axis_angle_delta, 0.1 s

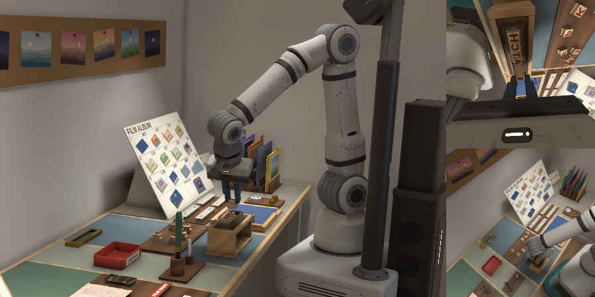R 290 209 129, 10 -42 -90, 97 23 1, 17. Camera -505 1648 581, 49 -85 -19, -86 -51 4

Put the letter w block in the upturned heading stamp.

position: -0.6 0.2 -0.9; rotation: 0.12 0.37 -0.92 0.3; gripper: 0.8
